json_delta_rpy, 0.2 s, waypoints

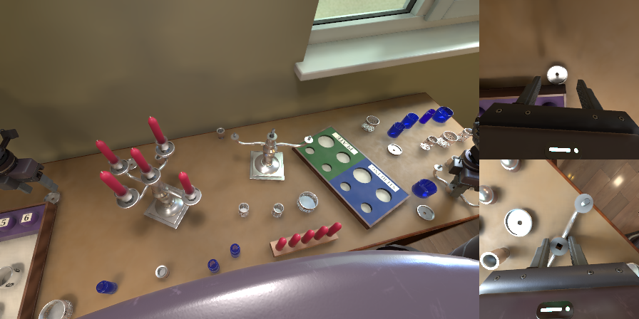R 272 -755 799, -18 -19 -97, -74 68 1, 32. L 548 480 847, 0 0 -100, -15 -99 0, 63. Base. Camera 124 -18 1440, 54 -13 -83, -23 -97 0

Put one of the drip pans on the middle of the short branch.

{"right": {"position": {"x": 10.2, "y": 5.9, "z": 30.8}, "rotation": {"roll": 0.0, "pitch": -0.1, "yaw": 3.2}, "grip": 0.22}, "left": {"position": {"x": 0.1, "y": -0.1, "z": 0.2}}, "base": {"forward": 0.0, "left": -0.2, "turn_left": 0.0}}
